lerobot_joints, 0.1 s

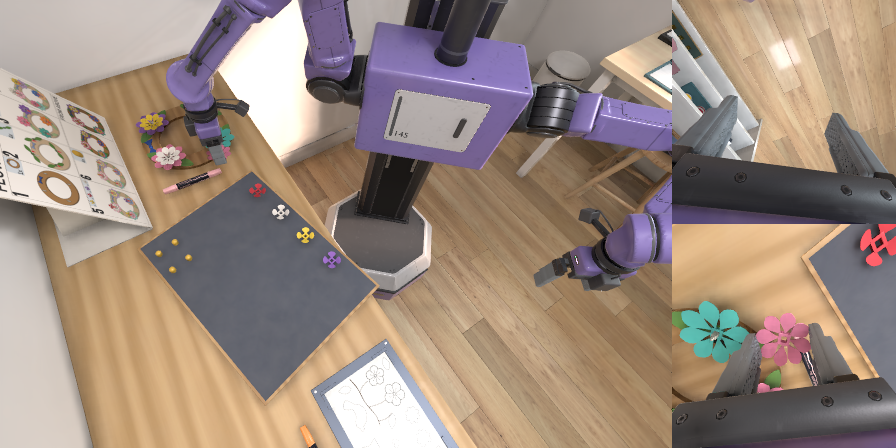R joints 163 0 -66 135 38 -48 -12, 204 -507 67, 1 1 -100, 87 49 1, 52. L joints 140 79 48 124 64 112 -169, 402 328 89, 0 0 -100, -11 99 0, 94. Torso joints 624. Base. Camera 721 -151 739, -48 -3 -88, -17 98 6
{"right_j1.pos": 162.7, "right_j2.pos": -0.1, "right_j3.pos": -66.2, "right_j4.pos": 135.0, "right_j5.pos": 38.1, "right_j6.pos": -47.9, "right_j7.pos": -11.7, "right_grip.pos": 55, "left_j1.pos": 140.0, "left_j2.pos": 79.4, "left_j3.pos": 47.9, "left_j4.pos": 124.0, "left_j5.pos": 64.2, "left_j6.pos": 112.1, "left_j7.pos": -168.9, "left_grip.pos": 100, "t1.pos": 623.7, "forward.pos": 0.0, "left.pos": 0.0, "turn_left.pos": 0.0}

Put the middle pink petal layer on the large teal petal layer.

{"right_j1.pos": 158.4, "right_j2.pos": 3.5, "right_j3.pos": -79.2, "right_j4.pos": 134.0, "right_j5.pos": 44.6, "right_j6.pos": -49.9, "right_j7.pos": -21.6, "right_grip.pos": 53, "left_j1.pos": 140.0, "left_j2.pos": 79.3, "left_j3.pos": 47.9, "left_j4.pos": 123.9, "left_j5.pos": 64.2, "left_j6.pos": 112.2, "left_j7.pos": -169.0, "left_grip.pos": 100, "t1.pos": 622.9, "forward.pos": -0.1, "left.pos": 0.0, "turn_left.pos": 0.0}
